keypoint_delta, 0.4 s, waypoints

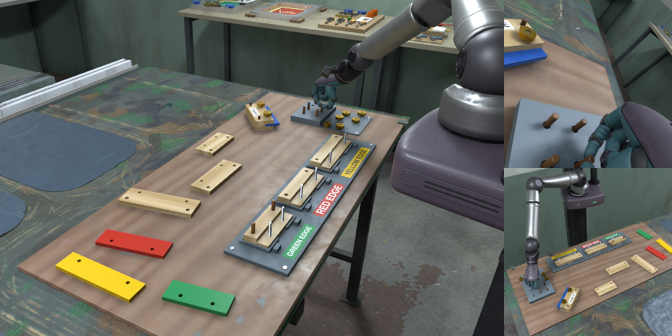R 233 571 1388, -4 100 5, -55 -6 83, 0, tips 17 35 105, 19 54 107, 7 43 71, -10 40 63, -21 39 57. Base. Camera 602, 1 50 87, 100 -1 0

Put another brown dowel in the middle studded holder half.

R489439467501501499500501499t501506498i501494498m500500495r500501495l500500497 B500500500
